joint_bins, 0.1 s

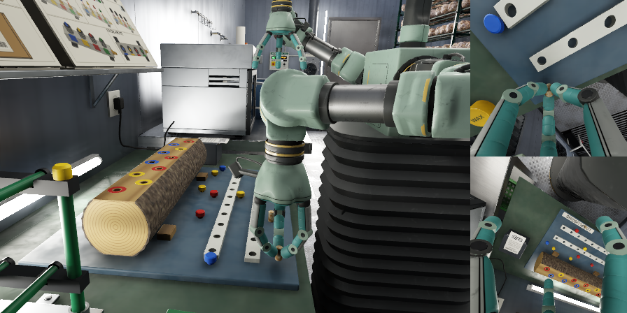R joints 118 31 -72 108 -110 142 122, 362 -123 338, 0 0 -100, 0 100 0, 142, tips 0 -82 147, 71 41 147, -71 41 147. L joints 97 84 -100 116 -124 104 -91, 363 456 45, 0 0 -100, -1 -100 0, 7, tips 0 12 146, 9 -5 147, -11 -6 147. Torso joints 325. Base. Camera 392 957 331, 9 -96 -26, -100 -10 2

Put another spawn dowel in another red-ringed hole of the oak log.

128 128 128 128 128 128 128 255 128 128 128 128 128 128 128 128 128 129 122 130 126 128 132 135 0 128 128 128 128 128 128 128 128 128 128 128 128 128
